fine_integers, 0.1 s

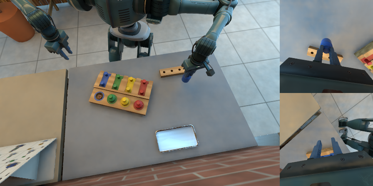R 361 -201 172, 0 0 -100, -100 -3 0, 32. L 272 460 111, 1 0 -100, 54 -84 1, 20. Base. Camera 694 323 728, -36 -13 -92, -28 96 -3
36117,-20099,17190,22539,-21839,-31,3241,27184,46031,11143,30132,8742,100,2047,0,0,0

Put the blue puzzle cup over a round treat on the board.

36118,-20103,17184,22540,-21841,-33,3241,29626,40960,12043,30071,8731,126,1231,-1,5,0
